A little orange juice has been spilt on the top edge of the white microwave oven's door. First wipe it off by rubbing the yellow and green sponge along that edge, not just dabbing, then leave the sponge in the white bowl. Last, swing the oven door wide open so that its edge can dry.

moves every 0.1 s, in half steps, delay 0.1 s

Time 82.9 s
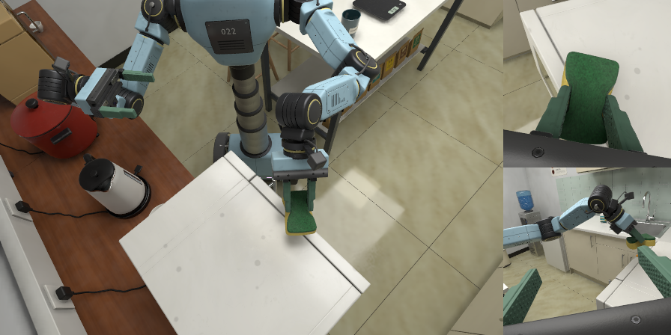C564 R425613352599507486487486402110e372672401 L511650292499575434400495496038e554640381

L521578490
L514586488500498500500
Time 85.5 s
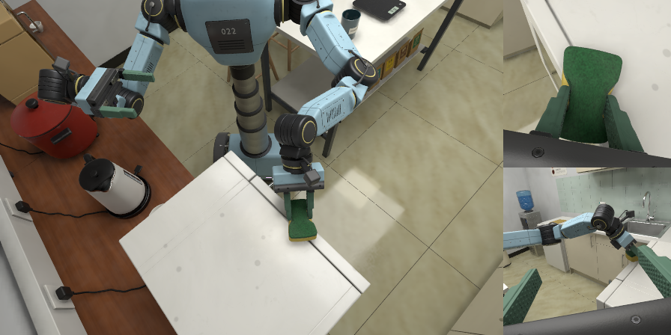C564 R426613352599507486487486402110e372672401 L510666294503577436400500495039e555647382

L441508564504500499500
L441508564
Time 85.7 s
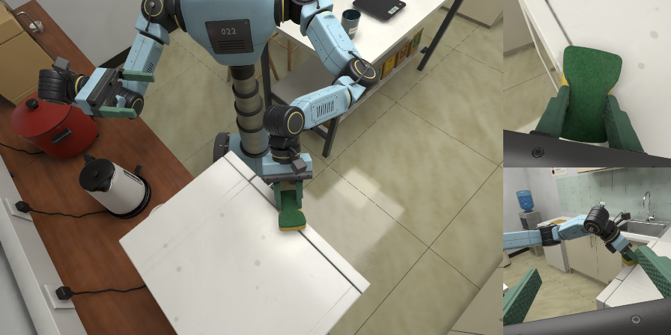C564 R426613352599507486487486402110e372672401 L505666300503577436400500495039e556648382

L441508564
L443502562
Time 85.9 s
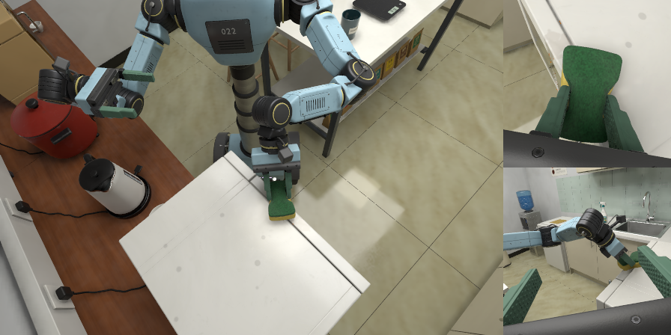C564 R426613352599507486487486402110e372672401 L497666309504577436400500495039e554650382

L451480553
L460454539
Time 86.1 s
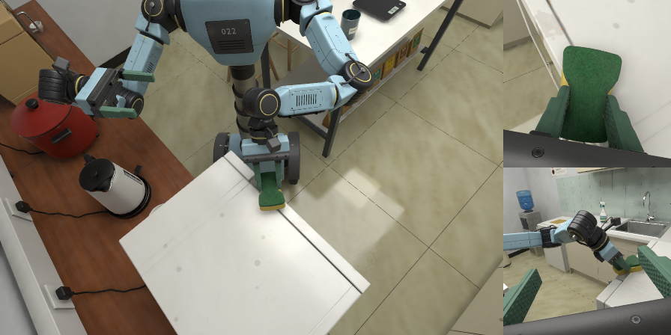C564 R426613352599507486487486402110e372672401 L493665313503577436400500495039e553650382

L465440527
L472444519e481448490
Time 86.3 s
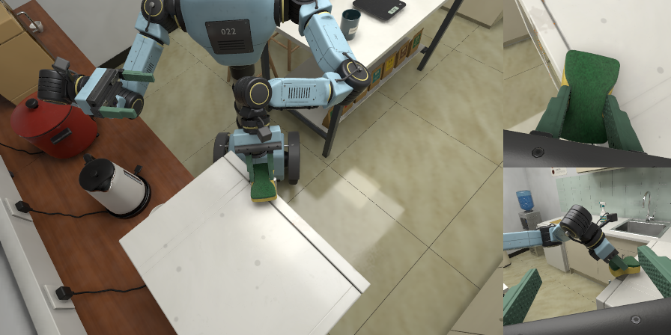C564 R425614352599507486487486402110e372672401 L489659317503578437400500495038e550647380

L482466510e493456495
Le500484500
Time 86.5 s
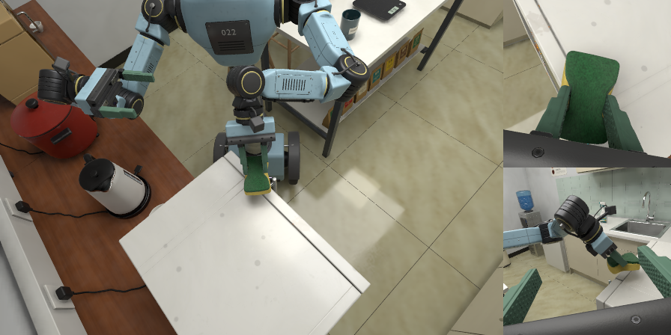C564 R425614352599507486487486402110e372673400 L486653319503578437400500495038e548640379

L500498500
hold
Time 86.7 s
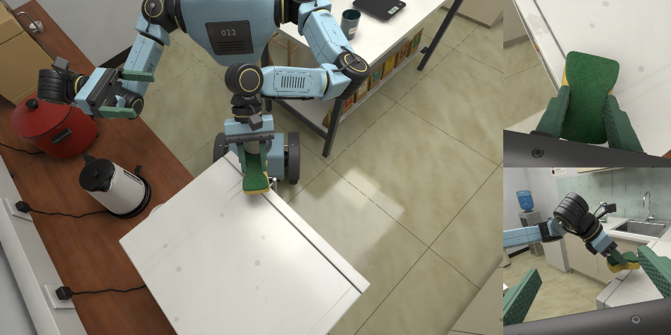C564 R425613352599507486487486402110e372673400 L486653319503578437400500495038e548640379

L497502500
L482506497
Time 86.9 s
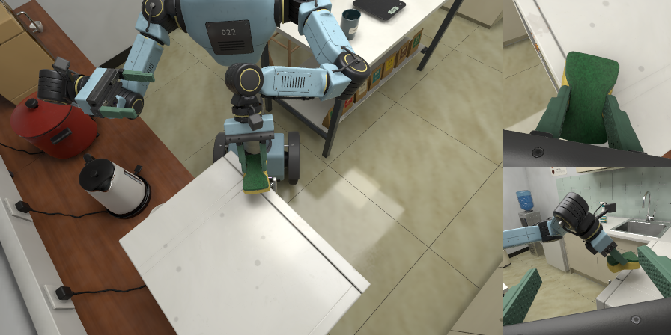C564 R425614352599507486487486402110e372673400 L486653319503578437400500495038e548640379

L465510493
L447514493
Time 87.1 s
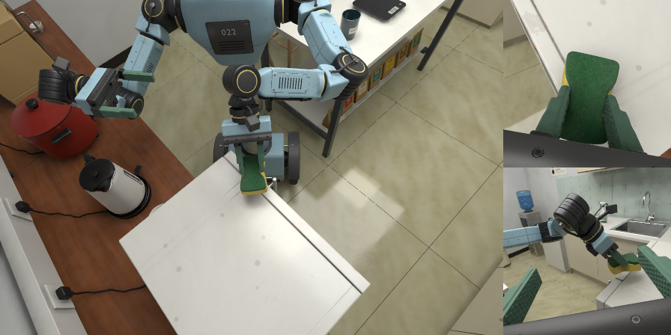C564 R426613352599507486487486402110e372673400 L483654318503578437400500495038e546640379

L438518492
L448528492
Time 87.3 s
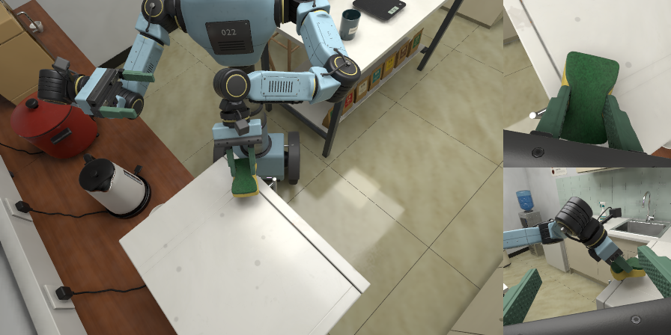C564 R426613352599507486487486402110e372673400 L477656318503578437400500495038e542640378

L466536495
L485536497
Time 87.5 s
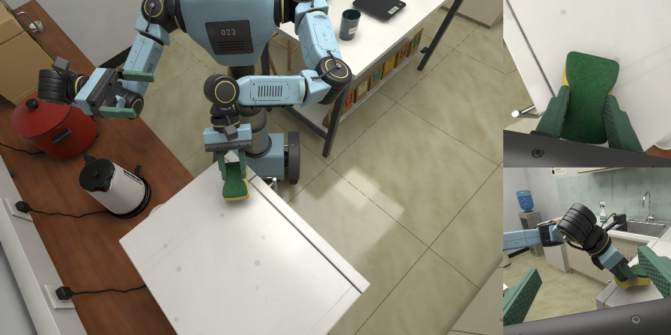C564 R425613352599507486487486402110e372673400 L472659317503578437400500495038e536641377

L496530498498500501540
L500518500500500500540
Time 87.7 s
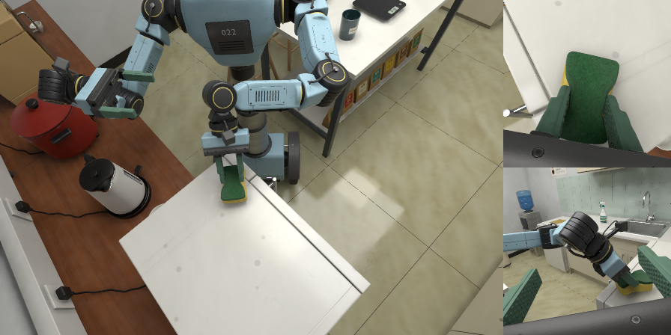C564 R425613352599507486487486402110e372673400 L470663317503578437400500495038e535643377

L500508500500500500540
L500502500500500500534
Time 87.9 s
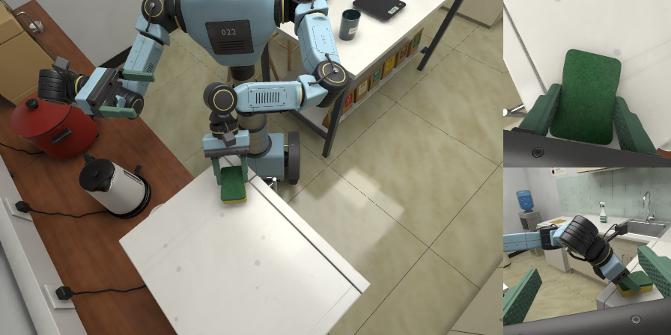C564 R425613352599507486487486402110e372673400 L470664317503578437400500495065e535644377

hold
hold
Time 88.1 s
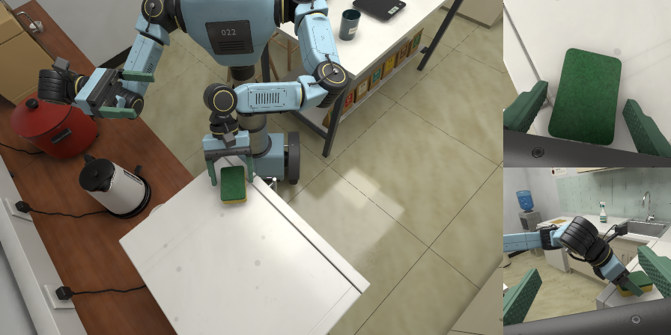C564 R425614352599507486487486402110e372673400 L470665317503578437400500495092e535644377

hold
hold
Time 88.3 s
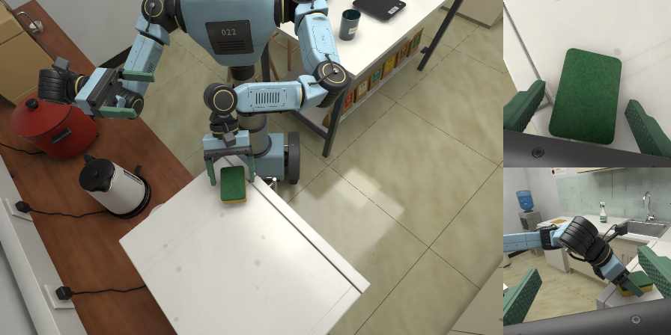C564 R425613352599507486487486402110e372673400 L470664317503578437400500495092e535644377

R512508492505510503500 L499478508
R527516482512522508500 L501454520500502500496
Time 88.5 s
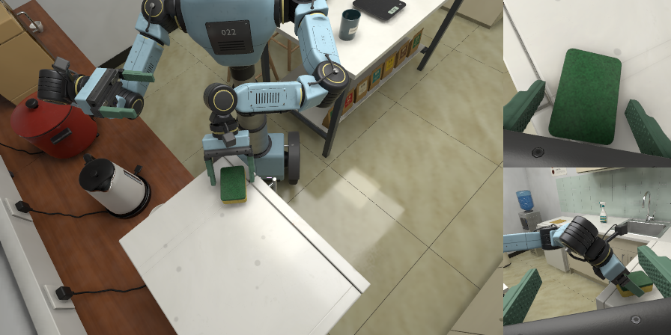C564 R426614352599507485486487402110e372673400 L470664317503578437400500495092e535644377

R542526475519532513500 L516438534498508501500
R549532468523538517497 L535440544494516502486
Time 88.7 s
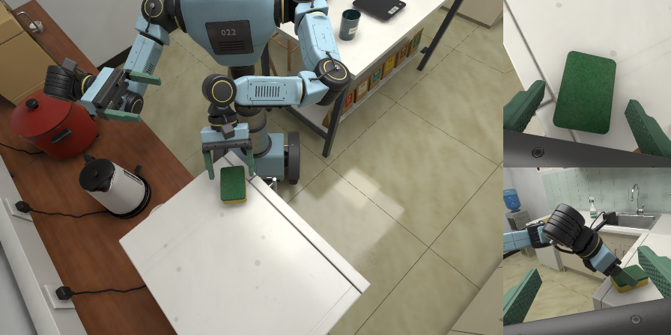C564 R431617349595514472473494404110e371673401 L472656321501577436400500498088e538640377

R554536467524542519500 L560470546490528503500
R554536467526544518500e508484488 L580502545485536505491
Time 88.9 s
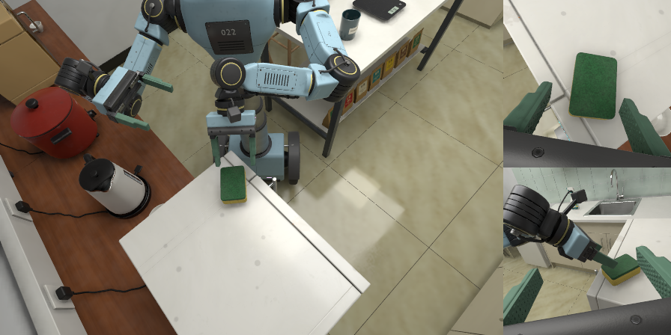C564 R435620346590522463462499407107e371673401 L475651325496575434400499504078e541640378

R554536467526544518500e519480479 L587518546485540505500
R552536469524544519497 L587524546485540505489
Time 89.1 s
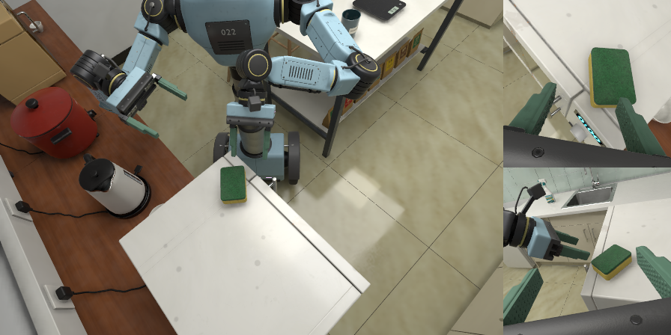C564 R441624342581532451447505415107e372671400 L485652329485571431402498519069e556643382

R548538470524544519500 L579538540483540504500
R548536470526544518500 L569554531484540503492
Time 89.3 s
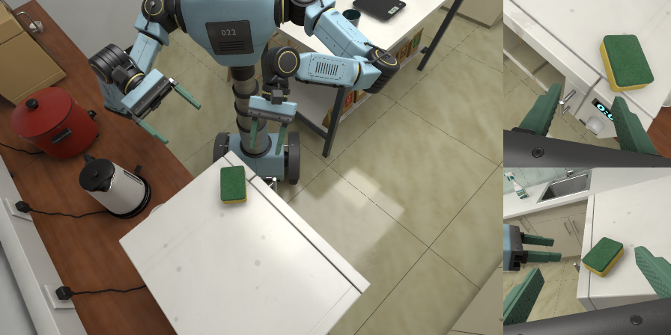C564 R447628338569542442433508426104e374668397 L494655334473566430406497534058e571648390

R549536471526544518500 L549576514487536503500
R548536472526544518500 L527588495490528503496
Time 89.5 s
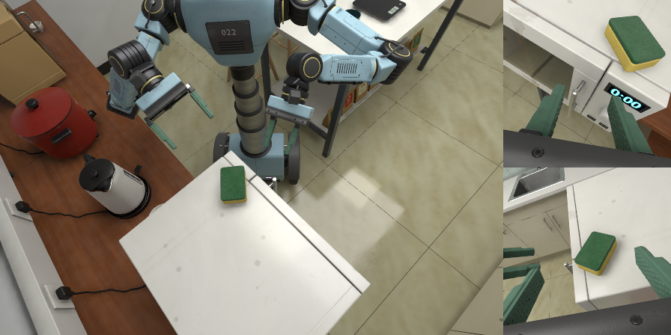C564 R452632335556552436421510439104e379663393 L501662337462562431412499547050e584652401

R545538472526544518500 L512578490493520504500
R546536474524544519497e566438472 L508556491494514502500
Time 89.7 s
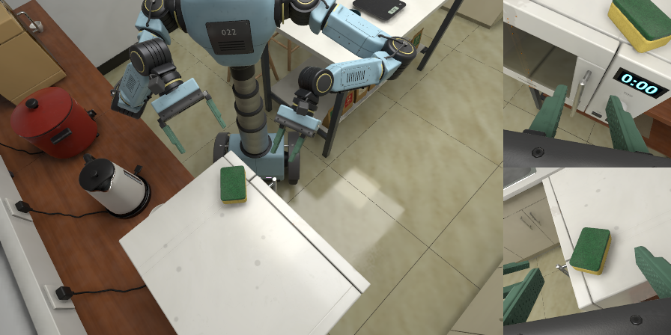C564 R457636332541562433412510454104e386658389 L504672336455559433417500556046e590657409

R547534478524544519500e564420477 L506530495
R543532479523542517500e565422484
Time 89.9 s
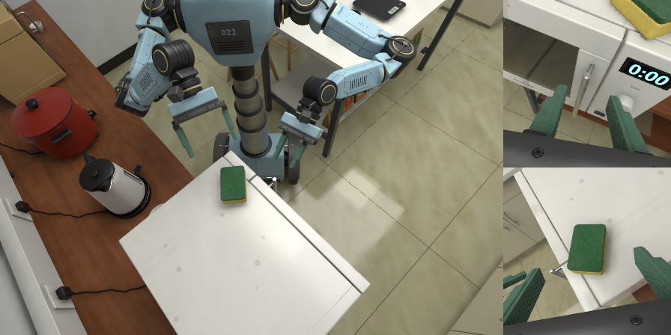C564 R463640329525571434405506471101e394652386 L504677335452557434419500559046e592659413

R534526484519532513500e557436490
R524518488513524510500e546454498
